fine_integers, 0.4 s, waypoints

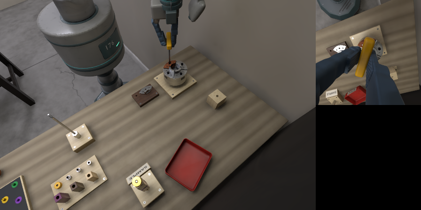R 498 -13 200, 2 -1 -100, 88 47 1, 16. Base. Camera 722 -476 621, -29 42 -86, 88 47 -7
49753,-1325,20007,16076,26727,-32,1646,0,0,0

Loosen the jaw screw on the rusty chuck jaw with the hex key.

49122,-827,19987,2797,31186,169,33,2,6,1
